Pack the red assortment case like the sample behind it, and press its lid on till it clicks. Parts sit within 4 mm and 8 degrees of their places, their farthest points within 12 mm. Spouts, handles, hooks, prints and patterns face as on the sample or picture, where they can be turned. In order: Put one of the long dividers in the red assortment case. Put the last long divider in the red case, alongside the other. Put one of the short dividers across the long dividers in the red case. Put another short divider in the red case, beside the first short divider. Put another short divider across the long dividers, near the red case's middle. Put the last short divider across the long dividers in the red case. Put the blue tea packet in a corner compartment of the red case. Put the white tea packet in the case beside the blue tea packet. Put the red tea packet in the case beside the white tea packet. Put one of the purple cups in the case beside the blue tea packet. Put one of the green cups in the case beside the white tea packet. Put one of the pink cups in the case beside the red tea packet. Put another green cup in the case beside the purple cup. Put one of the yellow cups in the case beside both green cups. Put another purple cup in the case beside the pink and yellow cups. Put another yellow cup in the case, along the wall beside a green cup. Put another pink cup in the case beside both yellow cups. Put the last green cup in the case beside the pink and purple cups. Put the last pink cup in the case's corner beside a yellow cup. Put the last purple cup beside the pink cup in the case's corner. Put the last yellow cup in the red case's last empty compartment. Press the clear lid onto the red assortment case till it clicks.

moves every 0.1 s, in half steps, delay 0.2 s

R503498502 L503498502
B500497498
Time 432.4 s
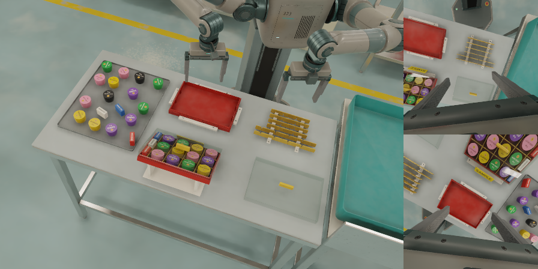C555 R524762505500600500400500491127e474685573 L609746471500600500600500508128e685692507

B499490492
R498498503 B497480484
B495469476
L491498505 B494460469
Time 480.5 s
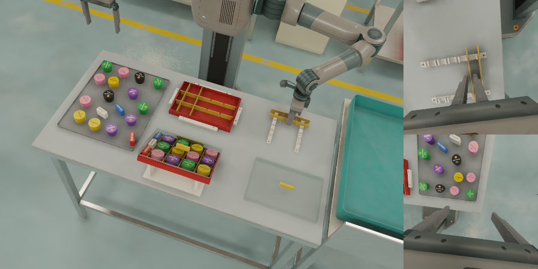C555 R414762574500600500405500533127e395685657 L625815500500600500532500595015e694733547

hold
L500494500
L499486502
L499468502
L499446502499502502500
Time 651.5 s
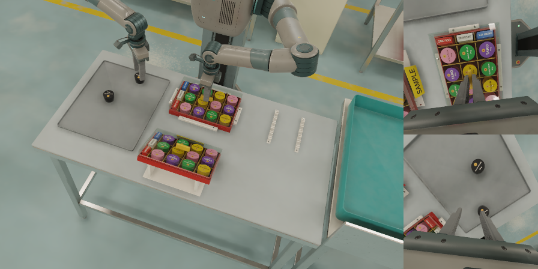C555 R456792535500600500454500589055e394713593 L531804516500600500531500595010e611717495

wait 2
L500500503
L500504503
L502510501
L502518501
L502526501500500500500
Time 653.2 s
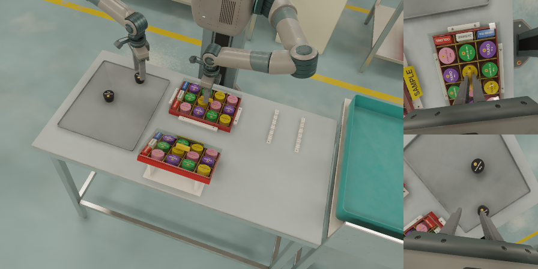C555 R456792536500600500454500589055e394713593 L531806516500600500531500595010e611719495

L502498501
L502494501
hold
hold
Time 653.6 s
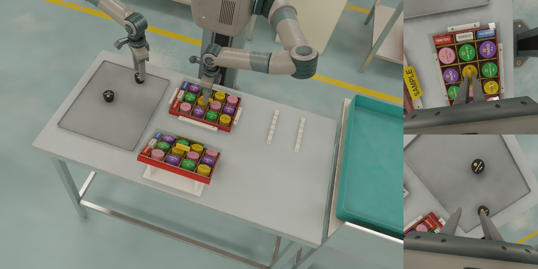C555 R456792535500600500454500589055e394713593 L531806516500600500531500595010e611719495

hold
L502496501
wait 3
L503498502500500500540
L503498502500500500540
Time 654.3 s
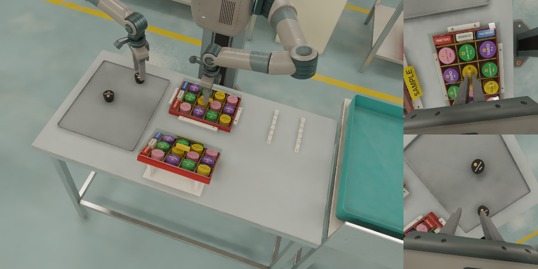C555 R456791535500600500454500589055e394713593 L531806516500600500531500595010e611719495

L503500502500500500526
hold
hold
hold
hold
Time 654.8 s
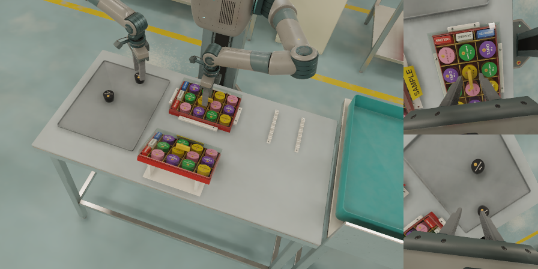C555 R456791535500600500454500589055e394713593 L531806516500600500531500595050e611719495

hold
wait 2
L502494501
L502486501
L502464501
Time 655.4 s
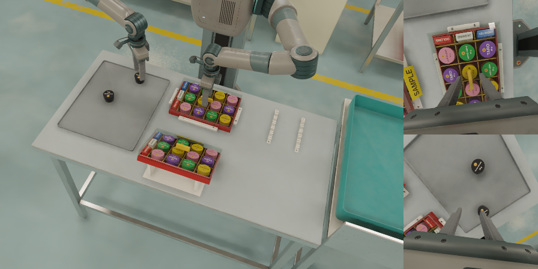C555 R456791535500600500454500589055e394713593 L531806516500600500531500595055e611719495

L502432501
L500402503
L500384503
L500390503e508438516
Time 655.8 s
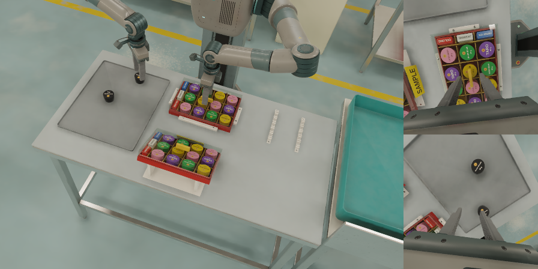C555 R456792535500600500454500589055e394713593 L531801516500600500531500595055e612716495

L500418503e505450514
L502450501
hold
hold
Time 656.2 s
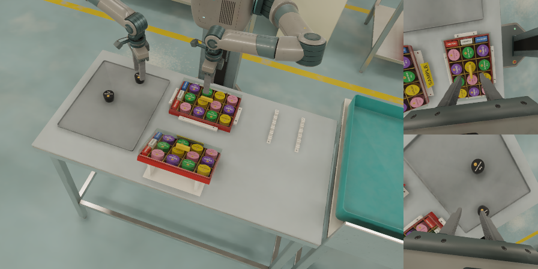C555 R456791535500600500454500589055e394713593 L531783516500600500531500595055e613706498

hold
hold
hold
hold
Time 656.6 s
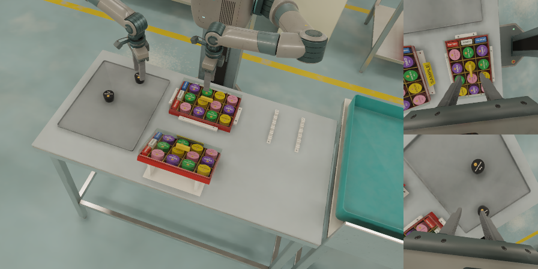C555 R456792535500600500454500589055e394713593 L531781516500600500531500595055e614704498

hold
hold
hold
hold
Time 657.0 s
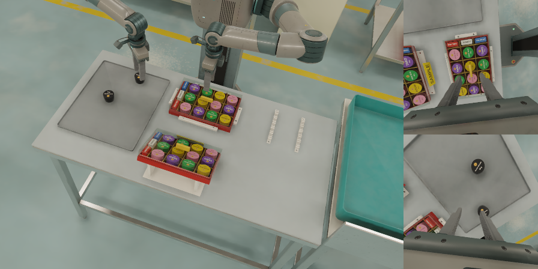C555 R456791535500600500454500589055e394713593 L531781516500600500531500595055e614704498

hold
hold
hold
hold
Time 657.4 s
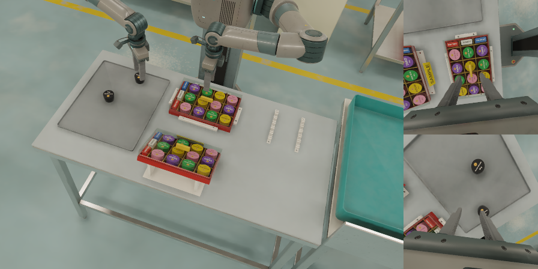C555 R456791535500600500454500589055e394713593 L531781516500600500531500595055e614704498

done
